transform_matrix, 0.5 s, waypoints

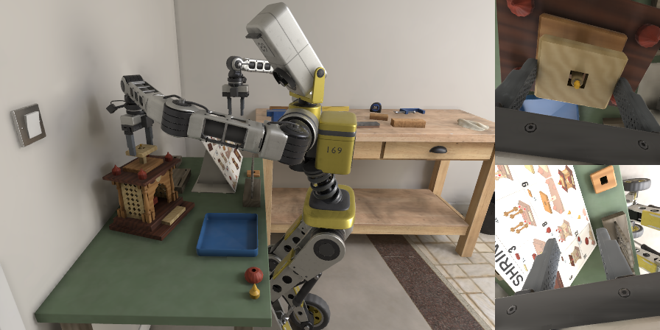R 370 -293 308, 0 0 -100, -99 -12 0, 42. L 565 152 276, 0 0 -100, -3 -100 0, 85. Base. Camera -61 1015 633, 26 -89 -39, -96 -28 0
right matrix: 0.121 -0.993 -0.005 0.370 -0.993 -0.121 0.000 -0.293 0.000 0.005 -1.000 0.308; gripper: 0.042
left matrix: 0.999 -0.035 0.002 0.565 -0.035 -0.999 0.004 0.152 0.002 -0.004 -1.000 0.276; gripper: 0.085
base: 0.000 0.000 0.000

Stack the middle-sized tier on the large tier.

left matrix: 0.999 -0.035 0.002 0.566 -0.035 -0.999 0.003 0.152 0.002 -0.004 -1.000 0.247; gripper: 0.075
